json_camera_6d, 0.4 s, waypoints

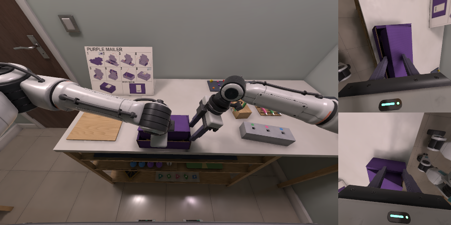R 103 85 543, -32 60 73, -4 76 -65, 60. L -26 76 518, 2 24 97, 3 -97 24, 54. Base. Head 0 48. Camera 1327, 0 -67 -74
{"right": {"position": [0.103, 0.085, 0.543], "rotation": [0.945, 0.236, 0.225, -0.036, 0.762, -0.646], "gripper": 0.060}, "left": {"position": [-0.026, 0.076, 0.518], "rotation": [-0.999, -0.028, 0.023, 0.032, -0.970, 0.241], "gripper": 0.054}, "base": [0.000, 0.000, 0.000], "head": [0.001, 0.839]}

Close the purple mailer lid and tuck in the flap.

{"right": {"position": [0.104, 0.091, 0.549], "rotation": [0.950, 0.225, 0.218, -0.035, 0.768, -0.640], "gripper": 0.060}, "left": {"position": [-0.027, 0.081, 0.518], "rotation": [-0.999, -0.028, 0.023, 0.033, -0.965, 0.262], "gripper": 0.066}, "base": [0.000, 0.000, 0.000], "head": [-0.001, 0.838]}
